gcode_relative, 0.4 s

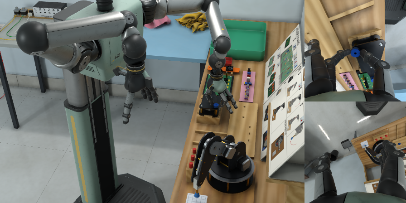R 399 -295 456, 1 -1 -100, 0 100 -1, 126, tips 0 -75 145, 23 74 147, 0 74 147, -23 74 147. L 411 312 96, 3 -1 -100, -100 3 -3, 21, tips 0 20 144, 23 -90 139, 0 -18 146, -23 -91 138. Camera 1134 -1301 1353, -46 68 -57, 84 54 -4

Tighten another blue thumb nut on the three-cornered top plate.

T2 G91 G1 X-0.1 Y1.2 Z0.0 A0.5 B-0.5 C-45.0 S5.7
T2 M100 (thumb) 0.0 -2.2 -1.0
T2 M100 (index) 0.0 0.5 0.1
T2 M100 (middle) 0.0 4.1 -2.7
T2 M100 (ring) 0.0 8.4 5.1
